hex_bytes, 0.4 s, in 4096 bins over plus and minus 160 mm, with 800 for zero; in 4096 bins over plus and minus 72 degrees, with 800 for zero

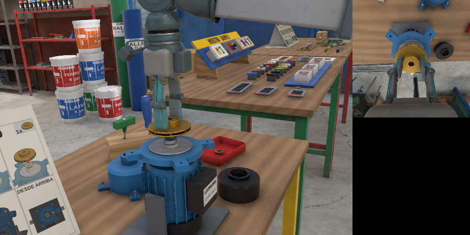R -25 199 609, 0 100 0, 51 0 86, 41. Base. Camera 451, -2 31 95, 100 5 0

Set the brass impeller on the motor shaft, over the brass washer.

803803808801804CA8AE2800800800
